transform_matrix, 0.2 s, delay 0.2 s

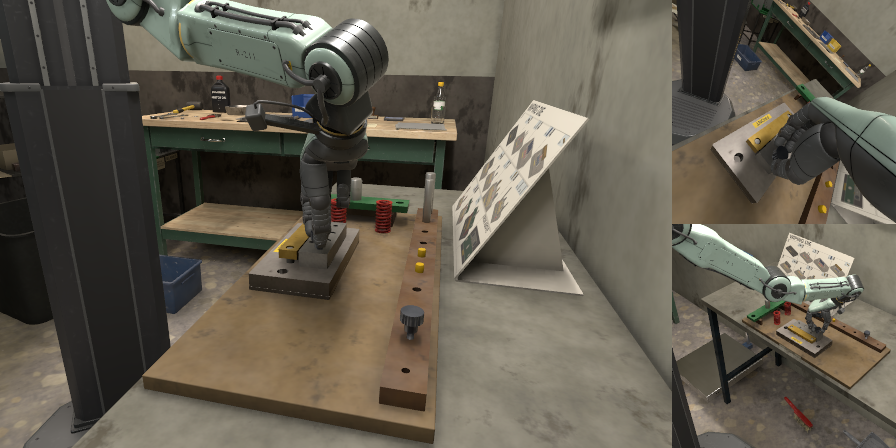R 495 339 99, 0 0 -100, -95 32 0, 21, tips 19 34 149, 31 74 150, 8 75 150, -13 49 80. Base. Camera 1065 107 321, -86 39 -33, 41 91 2
matrix: -0.316 -0.949 -0.003 0.495 -0.949 0.316 0.000 0.339 0.001 0.003 -1.000 0.099; gripper: 0.021; thumb: 0.019 0.034 0.149; index: 0.031 0.074 0.150; middle: 0.008 0.075 0.150; ring: -0.013 0.049 0.080
base: 0.000 0.000 0.000

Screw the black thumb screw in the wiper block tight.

matrix: -0.723 -0.691 -0.003 0.496 -0.691 0.723 -0.002 0.339 0.004 0.000 -1.000 0.099; gripper: 0.003; thumb: 0.020 0.049 0.145; index: 0.030 0.069 0.148; middle: 0.008 0.069 0.147; ring: -0.013 0.049 0.076
